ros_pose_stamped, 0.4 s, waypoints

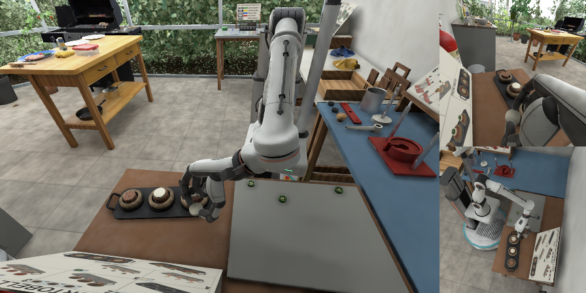R 598 -167 98, 38 -22 -90, -52 -85 -1, 17, tips 24 39 155, 25 91 157, 9 64 89, -14 61 80, -31 60 73. Camera 890 -6 580, -75 -22 -63, -25 97 -3
pose: {position: {x: 0.5976, y: -0.1668, z: 0.0984}, orientation: {x: 0.938, y: -0.263, z: 0.218, w: 0.058}}
gripper: {position: 0.0166}
thumb: {thumb_x: 0.0238, thumb_y: 0.0394, thumb_z: 0.1552}
index: {index_x: 0.0246, index_y: 0.0906, index_z: 0.1568}
middle: {middle_x: 0.0093, middle_y: 0.0639, middle_z: 0.0891}
ring: {ring_x: -0.0140, ring_y: 0.0606, ring_z: 0.0799}
little: {little_x: -0.0311, little_y: 0.0596, little_z: 0.0726}

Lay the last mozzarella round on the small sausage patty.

pose: {position: {x: 0.5787, y: -0.3103, z: 0.0960}, orientation: {x: 0.898, y: -0.376, z: 0.212, w: 0.088}}
gripper: {position: 0.0015}
thumb: {thumb_x: 0.0244, thumb_y: 0.0463, thumb_z: 0.1528}
index: {index_x: 0.0256, index_y: 0.0846, index_z: 0.1538}
middle: {middle_x: 0.0093, middle_y: 0.0640, middle_z: 0.0891}
ring: {ring_x: -0.0141, ring_y: 0.0610, ring_z: 0.0795}
little: {little_x: -0.0302, little_y: 0.0588, little_z: 0.0725}
